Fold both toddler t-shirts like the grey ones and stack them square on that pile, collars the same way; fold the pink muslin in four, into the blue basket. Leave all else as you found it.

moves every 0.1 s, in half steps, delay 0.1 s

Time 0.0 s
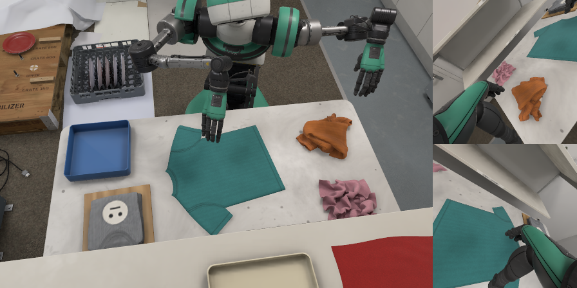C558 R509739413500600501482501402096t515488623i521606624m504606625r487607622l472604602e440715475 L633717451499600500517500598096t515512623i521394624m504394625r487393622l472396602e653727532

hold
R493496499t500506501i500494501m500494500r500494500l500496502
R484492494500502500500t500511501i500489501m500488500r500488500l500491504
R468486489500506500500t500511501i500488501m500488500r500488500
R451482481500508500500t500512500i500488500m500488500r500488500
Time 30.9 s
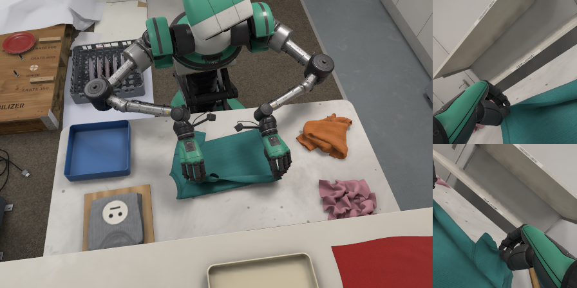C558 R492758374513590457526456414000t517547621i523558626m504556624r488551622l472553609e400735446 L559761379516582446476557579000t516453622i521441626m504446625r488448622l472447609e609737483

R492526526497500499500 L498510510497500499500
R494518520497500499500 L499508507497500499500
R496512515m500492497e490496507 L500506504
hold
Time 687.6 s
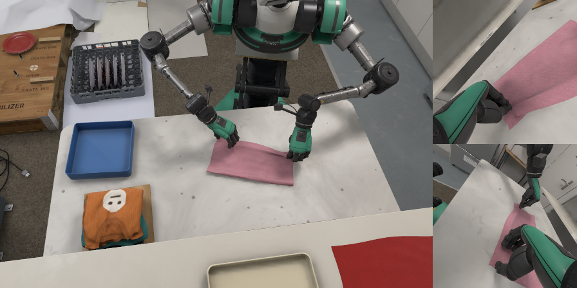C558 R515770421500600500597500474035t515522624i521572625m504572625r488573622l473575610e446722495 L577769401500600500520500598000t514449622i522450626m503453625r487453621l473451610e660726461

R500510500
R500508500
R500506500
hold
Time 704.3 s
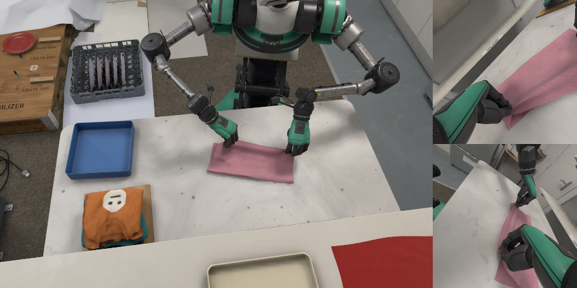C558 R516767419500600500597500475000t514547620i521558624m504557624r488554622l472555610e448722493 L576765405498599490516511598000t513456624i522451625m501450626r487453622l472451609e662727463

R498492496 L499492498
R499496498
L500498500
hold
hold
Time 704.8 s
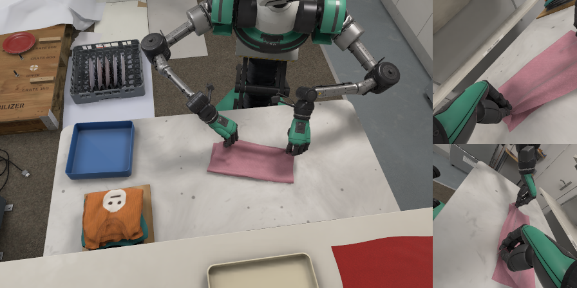C558 R516765419500600500597500474000t514547620i521558624m504557624r488554622l472555610e448722492 L576764404498599490516511598000t513456624i522451625m501450626r487453622l472451609e662726462

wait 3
L503500501
hold
hold
R499496498 L501496497
R500490496 L499492494
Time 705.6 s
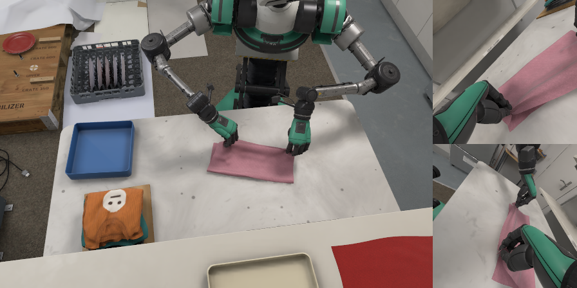C558 R516765419500600500597500475000t514547620i521558624m504557624r488554622l472555610e448722492 L576764404498599490516511598000t513456624i522451625m501450626r487453622l472451609e662726462

R500484491498500501500 L498484490
R498482487496502502500 L497480488
R497478484 L496476482
R497474479496504500500 L495474480
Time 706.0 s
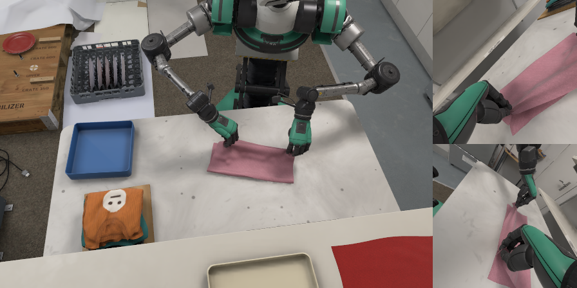C558 R516762417499600499597500474000t514547620i521558624m504557624r488554622l472555610e448721491 L575761402498599490516510598000t513456624i522451625m501450626r487453622l472451609e661725461

R498474477496504500500 L496476478502500499500
R498478477496504502500 L496476478
R498478477 L495478476
R498478477496504502500 L494480474e490486487
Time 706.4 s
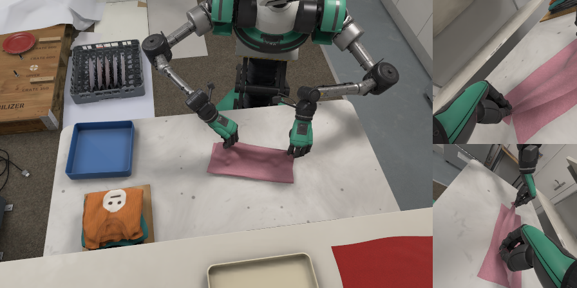C558 R516757412499600496596500471000t514547620i521558624m504557624r488554622l472555610e450720488 L574756397498600491516510598000t513456624i522451625m501450626r487453622l472451609e658724459

R497478475495504503500 L494478474497502499500
R496478473494504501500 L494478474
R495478471494506501500 L495478471496500502500
R495480471495506503500e508486485 L494478469
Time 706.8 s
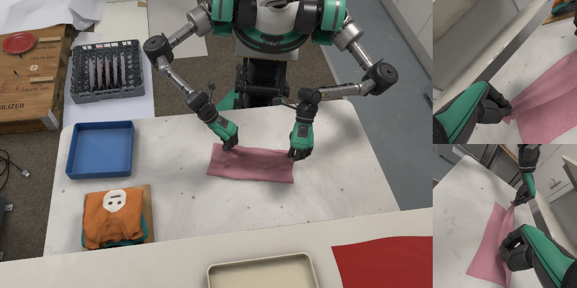C558 R515753406498600493595500469000t514547620i521558625m504557624r488554622l472555610e452718485 L573751391499599490517510598000t513456624i522451625m501450626r487453622l472451609e655721456

R496478469495506503500e510484484 L494480469
R496482469495506503500 L495482467497500499500
R494486469495506503500 L495486467496500500500
R494490468495506503500 L494490468
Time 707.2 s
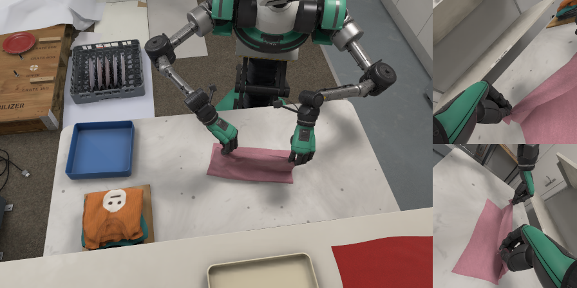C558 R514748399496599490594500465000t514547620i521558625m504557624r488554622l472555610e454716482 L572747384498599488517512598000t513456624i522451625m501450626r487453622l472451609e652719454

R495494467494506501500 L494494468496500502500
R495498467494506501500 L495498467
R494500469495506503500 L495500467
R494500468495506503500 L494500468496500500500
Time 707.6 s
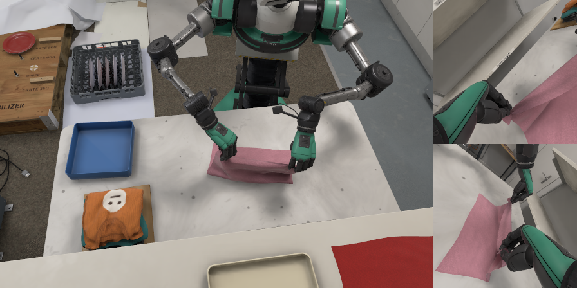C558 R513747391494599486592500460000t514547620i521558625m504557624r488554622l472555610e457715478 L571746377498599487517514598000t513456624i522451625m501450626r487453622l472451609e648719452

R495502467495506503500 L495502467
R495502467496506502500 L495504467
R496504469496504502500 L496504469496498502500
R496504473496504502500 L494506474
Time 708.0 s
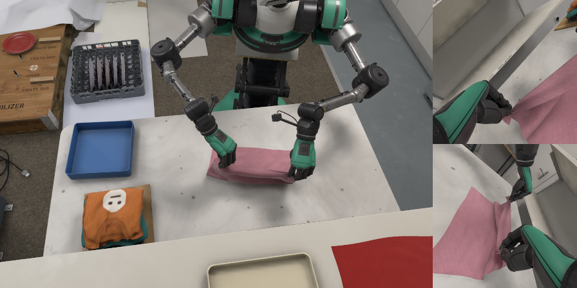C558 R512748384492598484590500457000t514547620i521558625m504557624r488554622l472555610e460715475 L570747370498599485517515597000t513456624i522451625m501450626r487453622l472451609e644719450

R496504482496504502500 L498506481
R497502488 L498502487
R499500494498502501500 L499500494
hold
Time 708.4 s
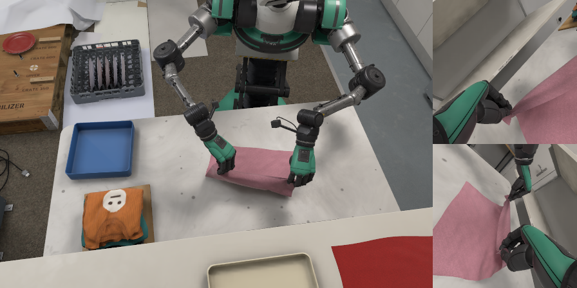C558 R511749379491598482589500455000t514547620i521558625m504557624r488554622l472555610e463715473 L569748365497599484516516597000t513456624i522451625m501450626r487453622l472451609e641719449

hold
hold
R500500504500498500500 L501498506
R502500508502498499500 L503498512497500499500
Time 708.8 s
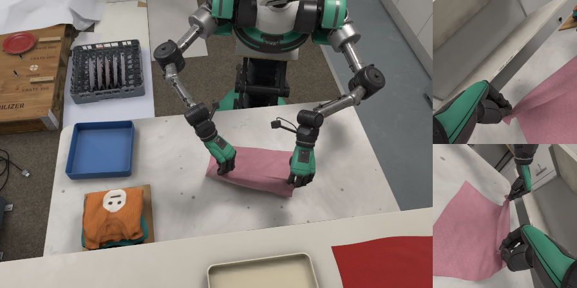C558 R511749379490598482589500454000t514547620i521558625m504557624r488554622l472555610e463715473 L569748365497599484516517597000t513456624i522451625m501450626r487453622l472451609e641719449

R503500516502496499500 L504500518e518498505
R504500522504496498500e489496510 L505500524498500501500e521498508
R505500524505494497500 L506500531498500501500e525502510
R506500526505494497500 L506500532496500502500
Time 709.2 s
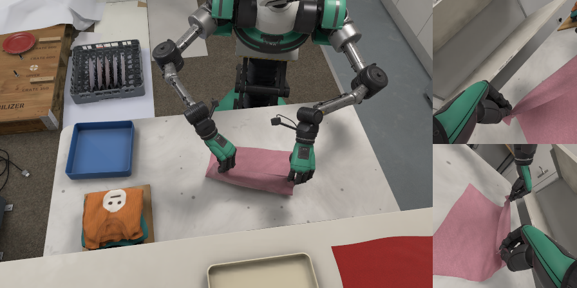C558 R512749382491598483590500456000t514547620i521558625m504557624r488554622l472555610e461715474 L570748368497598482516518597000t513456624i522451625m501450626r487453622l472451609e644719450

R507506528505492497500 L506504532
R506504526504492498500 L506500532496500502500
R506508526504492498500 L508504531496500500500
R506510526505492497500 L506508532
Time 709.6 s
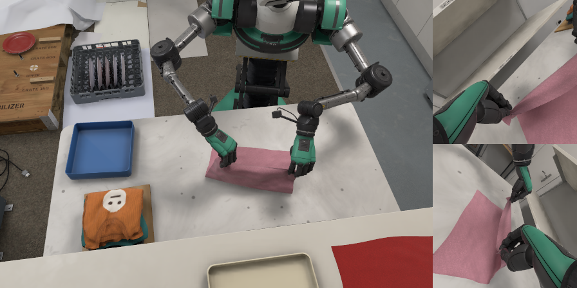C558 R513750388494599486592500461000t514547620i521558625m504557624r488554622l472555610e459716476 L571748375496598479516521596000t513456624i522451625m501450626r487453622l472451609e650721453

R506512526505492497500 L506512531498498501500
R505514524504494498500 L507514530498498501500
R505516524504494498500 L507516530497498499500
R507514523504494498500 L505516529
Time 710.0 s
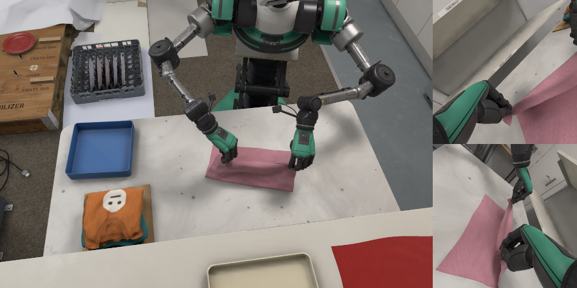C558 R514753393496599489594500466000t514547620i521558625m504557624r488554622l472555610e457718479 L573751382496597477515523596000t513456624i522451625m501450627r487453622l472451609e654723456

R505516524504494498500 L506518531498500501500
R504516522504494500500 L507516528
R504516522504494500500 L507516528
R506516522504494498500 L505518529500500500500e516500510
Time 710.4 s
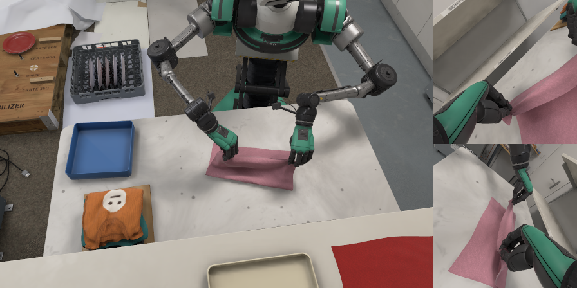C558 R515756399497600491596500471000t514547620i521558625m504557624r488554622l472555610e456720481 L574754388496597475514525596000t513456624i522451625m501450627r487453622l472451609e657725459

R505516520 L505518524
R504514518502496499500 L505514520
R502510514 L503512516500500500500
R500506509 L502508510
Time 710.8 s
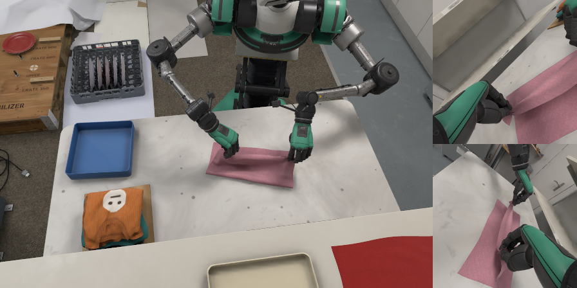C558 R516760403498600493597500474000t514547620i521558625m504557624r488554622l472555610e454721483 L575758393496597475514525596000t513456624i522451625m501450627r487453622l472451609e660725461

R500502504 L501504506
hold
hold
L500498500
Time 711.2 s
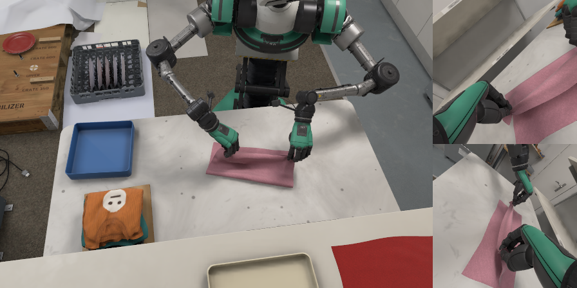C558 R516761404498600493597500475000t514547620i521558625m504557624r488554622l472555610e454722484 L575759394496597475514525596000t513456624i522451625m501450627r487453622l472451609e661726462

hold
hold
L500498500
R500500500
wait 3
R499494498 L498494496
R499488494498500501500 L498490492498500501500
R498480487496502502500e501486493 L498484487
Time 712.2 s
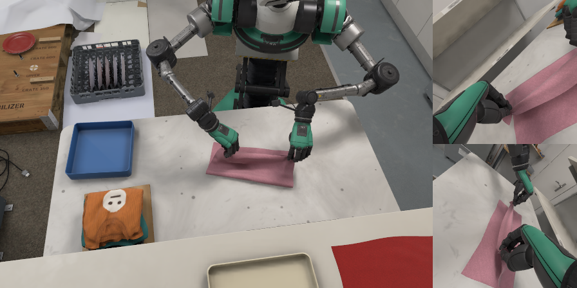C558 R516760404498600493597500475000t514547620i521558625m504557624r488554622l472555610e454722483 L575758394496597475514526596000t513456624i522451625m501450627r487453622l472451609e661726461

R497474484496504502500 L497480484
R495470480496504502500 L495474480
R496468478496504500500 L495474476
R497466475494506501500 L494474474
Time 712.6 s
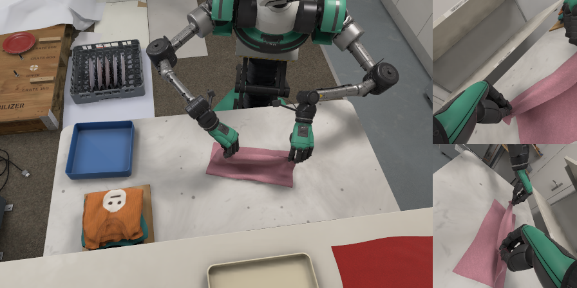C558 R515755400497599490596500473000t514547620i521558625m504557624r488554622l472555610e455719481 L574754390496597474514526595000t513456624i522451625m501450627r487453622l472451609e659725460

R496468473495506503500 L494474474
R496470473495504503500 L494474474
R493472472495506503500 L493476472497500499500
R493474472495506503500 L493480472
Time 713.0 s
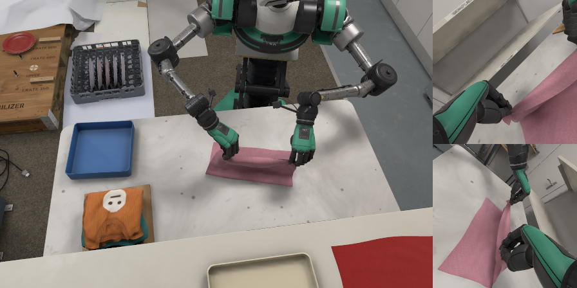C558 R514748393495599487595500469000t514547620i521558625m504557624r488554622l472555610e457716478 L573749384496597474514526595000t513456624i522451625m501450627r487453622l472451609e656723457

R495474471494504501500 L493480472
R494474469496504500500 L494478469
R494472468496506502500 L494478469500502500500e485484487
R493474466495506503500 L492480469e483482488
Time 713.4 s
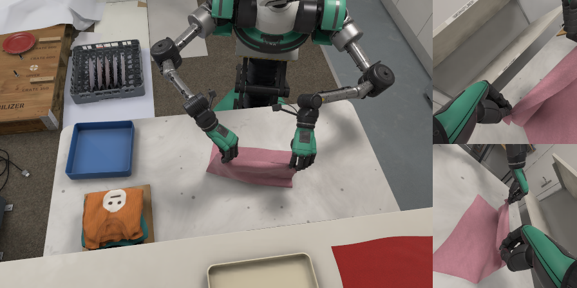C558 R513742387494598484594500465000t514547620i521558625m504557624r488554622l472555610e460714475 L572744377496596474515526595000t513456624i522451625m501450627r487453622l472451609e652721454

R493476466495504503500 L494482468
R492480464495504503500 L494484468
R492488464495506503500 L494488468498502501500
R492494464495506503500 L491492467
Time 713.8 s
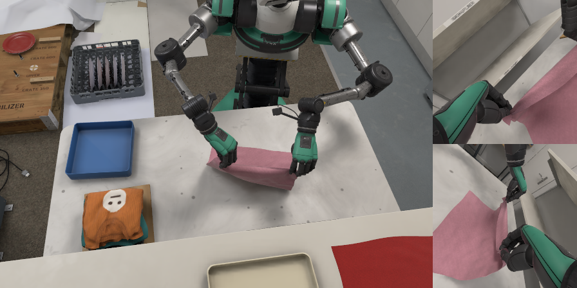C558 R512738379492598481592500462000t514547620i521558625m504557624r488554622l472555610e465711471 L570741370496596474516526595000t513456624i522451625m501450627r487453622l472451609e648718452

R492498464495506503500 L493496466
R493500461495506503500 L493500466
R493502461495506503500 L491502467
R493504466495506503500 L492502469
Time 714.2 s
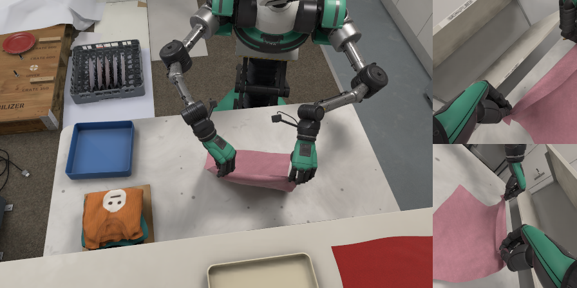C558 R510738370489597478591500458000t514547620i521558625m504557624r488554622l472555610e470709467 L568741363496596474516527595000t513456624i522451625m501450627r487453622l472451609e643718449

R492506469496506502500 L493504472
R493506477496504502500 L495504480
R498504486 L497502488
R499500494 L499500494
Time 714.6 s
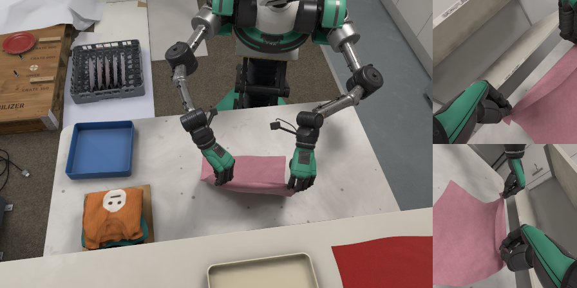C558 R508740364487596476589500455000t514547620i521558625m504557624r488554622l472555610e475708464 L567742357496596474516527595000t513456624i522451625m501450627r487453622l472451609e638717448

hold
hold
hold
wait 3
R498504501 L500502504
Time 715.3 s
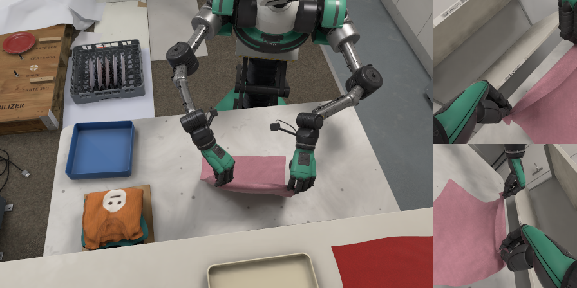C558 R508740364487596475589500455000t514547620i521558625m504557624r488554622l472555610e476708464 L567742357496596473516527595000t513456624i522451625m501450627r487453622l472451609e638717448

R498508501501498497500 L500506509502498499500
R497514504503496496500 L501512515502496499500
R496518506504496498500 L499516521500496500500
R495524509504494498500e496504502 L500518524500496500500
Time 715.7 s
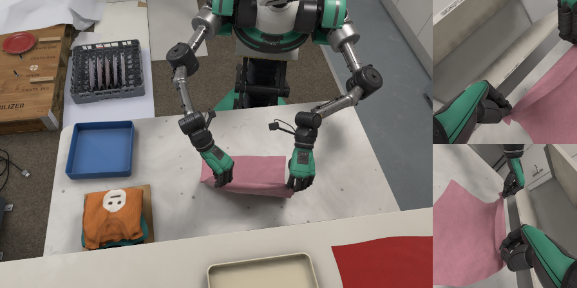C558 R508742364489597477590500456000t514547620i521558625m504557624r488554622l472555610e476709464 L567744359496596474514526595000t513456624i522451625m501450627r487453622l472451609e638718448

R496526511504492498500 L501518526502494499500
R497524512505492497500 L500518529502494499500e513504505
R497524512505492497500 L499520531
R498522514505492497500 L501516530500498500500
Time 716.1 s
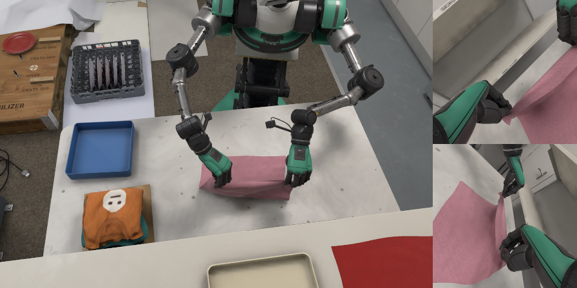C558 R507748366492598479592500462000t514547620i521558625m504557624r488554622l472555610e476710464 L567748365497597474511526596000t513456624i522451625m501450627r487453622l472451609e641720449

R500520518505492497500 L501516530500496500500
R499518521506492499500 L501516530
R499518521506492499500 L502516532502498499500
R500518522505492497500 L502514532502498499500
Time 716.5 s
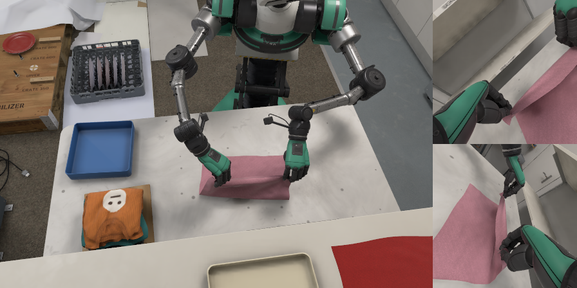C558 R507752370494598483595500468000t514547620i521558625m504557624r488554622l472555610e475713465 L567752371498597474509526596000t513456624i522451625m501450627r487453622l472451609e644723451

R500518522504492498500 L500514533500496500500
R500518522504492498500 L500516533
R500518522504492498500 L501514530500498500500
R500516524504494500500 L501514530502498499500
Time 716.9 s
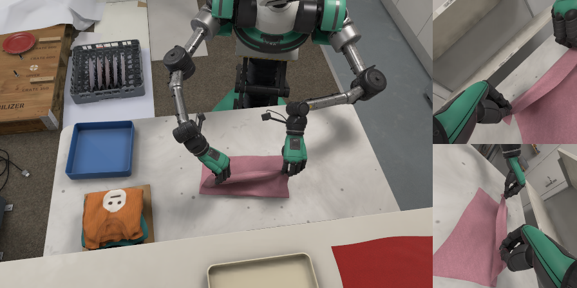C558 R507756375497599486596499473000t514547620i521558625m504557624r488554622l472555610e472716466 L567755378498597474507526596000t513456624i522451625m501450627r487453622l472451609e646725453

R500514524504494500500 L502516532502498499500e510502506
R500514524504494498500 L503514530500498500500e512502506
R500512520504494498500 L503510525500498500500
R501510515 L500508520
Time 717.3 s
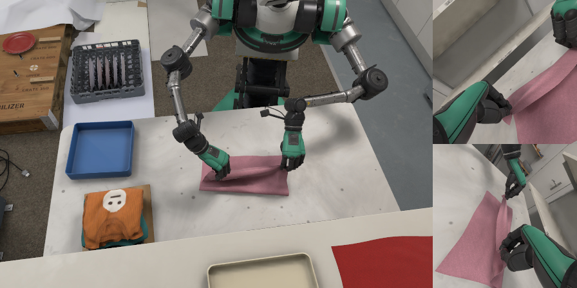C558 R507760380498599488598500478000t514547620i521558625m504557624r488554622l472555610e470718469 L567758385499597474505526596000t513456624i522451625m501450627r487453622l472451609e648726454

R500504509502498499500 L501504511500498500500
R500502504 L501502506
R501500502
hold
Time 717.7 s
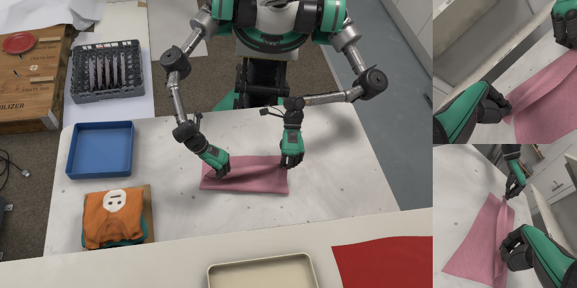C558 R508761382498599489598499480000t514547620i521558625m504557624r488554622l472555610e469719470 L567759387499597474504526597000t513456624i522451625m501450627r487453622l472451609e649727455

L500500500
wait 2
R499500503 L500500504
R501502506503498501500 L501502506
R501506511503496501500 L501506511
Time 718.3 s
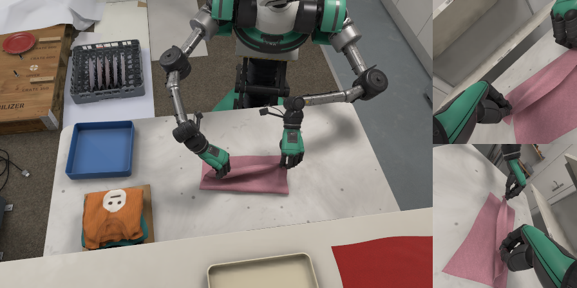C558 R508761382498599490598500480000t514547620i521558625m504557624r488554622l472555610e468720470 L567760387499597474504526597000t513456624i522451625m501450627r487453622l472451609e649728455

R501508515502496499500 L502510514500498500500
R500512520502496499500 L502512519
R500512520503494501500 L501512521
R500512520503494501500e490500507 L503512521500498500500
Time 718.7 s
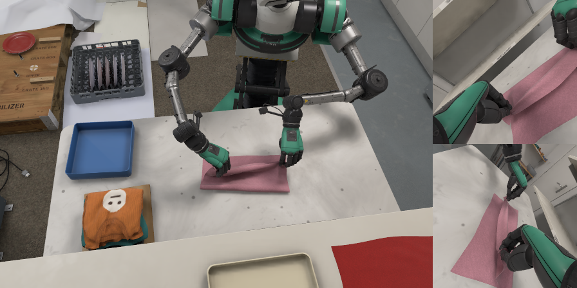C558 R508763386499600491599500483000t514547620i521558625m504557624r488554622l472555610e467721471 L567762390499597474503526597000t513456624i522451625m501450627r487453622l472451609e650729456

R501508517502496499500 L504510518
R500506513502496499500 L502506513
R500504509 L500504509
R499502503
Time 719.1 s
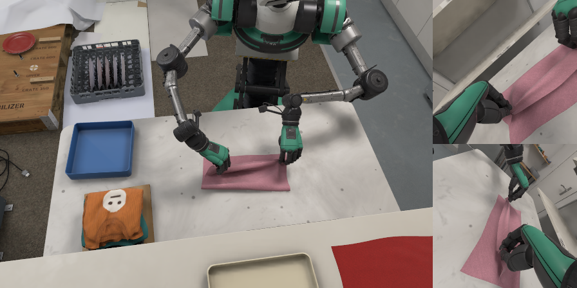C558 R508765389499600493599500487000t514547620i521558625m504557624r488554622l472555610e465721473 L568764394499597474503526597000t513456624i522451625m501450627r487453622l472451609e651730457

hold
hold
hold
R498498505t504517492i499487495m500494498l500501500 L500498504t506471486i497517492m503509494r500499500l500499500
R495496509t503505498i499493498m500498499r500503500l500504500 L500498509t504482493i498510496m503506496r500498500l500498500
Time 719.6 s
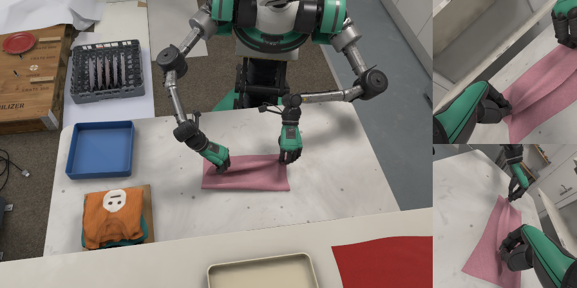C558 R508766389499600493599500487000t514547620i521558625m504557624r488554622l472555610e465722473 L568764394499597474503526597000t513456624i522451625m501450627r487453622l472451609e651730457

R494496507t501488503i499503500m500505501r500508500l499508500 L502496510t503501499i499496500m502497498r500493500l500492500
R494498505t501486504i499502501m500503501r500507500l500506500 L502496508t502501500i499498500m501499499r500496500l500496500
R494498505t501479504i500509501m500508501r500509500l500509500 L501498506t503507500i499492500m501495499r500493500l500492500
R496496506t500490502i500504501m500502500r500503500l501503500 L499498507t504502500i500493500m501499499r500498500l500498500
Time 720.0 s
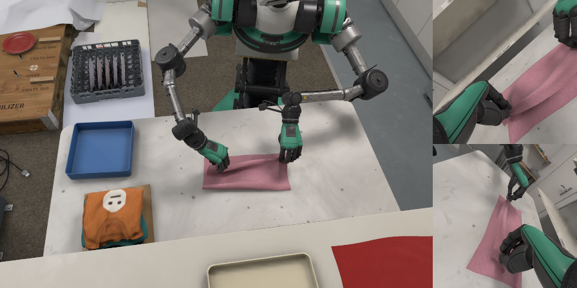C558 R506765391499600493599500487009t515537624i521560625m504561625r488561622l472562610e463722474 L568764396499597474503526597000t512459624i521450626m503447626r487448622l472446609e651730457

R496496506t500491500i500507500m500506500r500507500l500507500 L501496506t505508499i500490497m502494499r500494500l500494500
R495498504t500500499i500500499m500500499r500501500l500501500 L501496506t501502500i500496499m501499500r500498500l500498500
R495496504t500495500i500505500m500506500r500506500l500506500 L501496506t499506500i500494500m500494500r500493500l500493500
R494494507t500499500i500502500m500502500r500502500l500502500 L501494506m499495500
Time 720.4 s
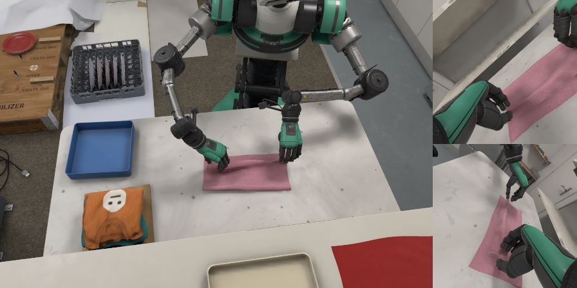C558 R505765392499600493599500487023t515528624i521565625m504566625r488566622l472568610e462722475 L568763397499597474503526597008t516465624i521441624m505443625r487443622l472441609e652730457

R494494507t500493500i500507500m500507500r500507500l500507499 L499492507t499509500i500492501m499490500r500491500l500492500
R494494505t500498500i500502500m500502500r500502500l500502499 L500492509t500503500i500499500m500497500r500497500l500497500
R494488505t500493500i500507500m500507500r500507500l500507500 L502490508t500507500i500495500m500494500r500493500l500493500
R496484506t500498500i500502500m500502500r500502500l500502500 L501484506t500502500i500498500m500498500r500497500l500497500e503488496
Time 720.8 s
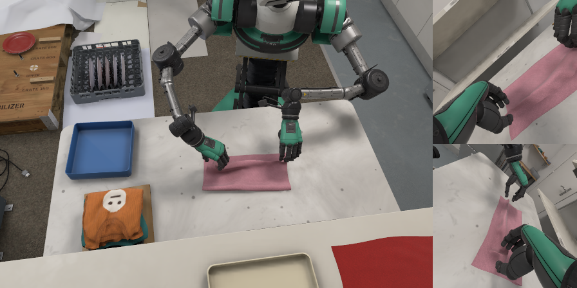C558 R504763393499600493599500487033t515523624i521571625m504571625r488572622l472573609e461721476 L568762399499597474503526597021t515471624i521435625m504435625r487435622l472433609e652730457

R496478506t500493500i500507500m500507500r500507500l500507500 L500478504t500508500i500492500m500492500r500492500l500492500
R495474504t500492500i500508500m500507500r500508500l500507500 L500474504t500511500i500489500m500489500r500489500l500489500
R498470501r500507500l500507500 L501470502t500512500i500489500m500489500r500489500
R500468500 L501468502t500508500l500493500
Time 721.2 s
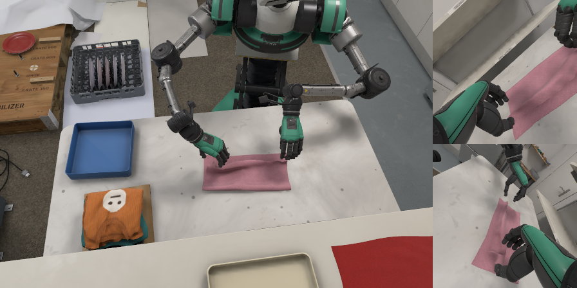C558 R503758394499600493599500487049t515515624i521579625m504579625r488580622l472582609e460720477 L568757400499597474503526597039t515480624i521426625m504426625r487425622l472423610e652728457

R501470502 L500470500
R501476502 L500476500
R500486500 L498486501
R500494500
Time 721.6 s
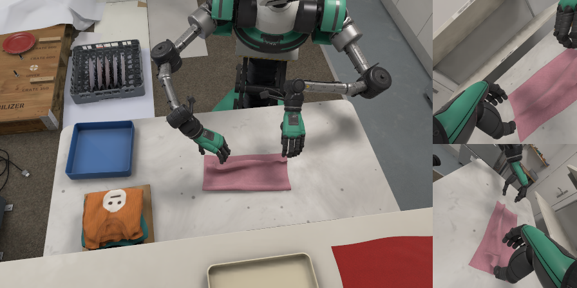C558 R503753394499600493599500487054t515513624i521581625m504581625r488582622l472584609e460718476 L568751400499597474503526597049t515486624i521421625m504421625r487420622l472418609e652726456

hold
hold
R500498500500504500500t500498500i500502500m500503500r500502500l500502500 L502502499t500505500i500495500m500495500r500495500l500495500
R502500499502510499500 L501504497502500499500
R501500497502516499500l500502500 L501508493504500500500
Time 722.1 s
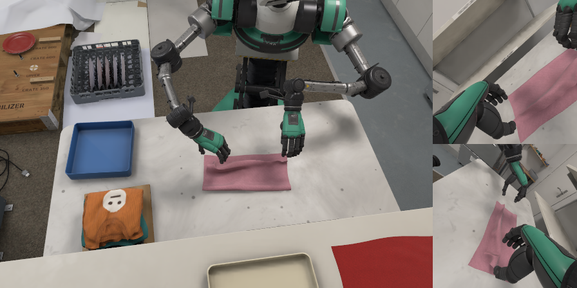C558 R503752394499600493599500485054t515512624i521582625m504581625r488582622l472584609e460718476 L568751400499597474503526597051t515486624i521420625m504420625r487420622l472417610e652726456

R502502495502522499500 L499510489506502499500i500498500
R504502494502526499500 L498512487506502499500
R506504493501530497500e486498513 L498512487506502499500
R504506494501532497500 L500514487507502501500
